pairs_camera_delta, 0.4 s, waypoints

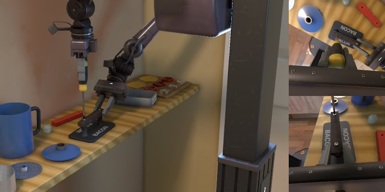R -150 54 1632, -35 78 -52, -91 -15 39, 25. L -191 -66 1487, -1 94 33, 9 -33 94, 28. Base. Camera 1500, 1 -94 -33

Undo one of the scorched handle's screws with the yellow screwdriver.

R: position x=+0 y=+0 z=+0 rotation rx=+0.0 ry=+0.0 rz=+0.0 grip=-24 | L: position x=-1 y=+4 z=+3 rotation rx=+0.3 ry=-48.9 rz=-17.6 grip=-28 | base forward=+0 left=+0 turn_left=+0.0
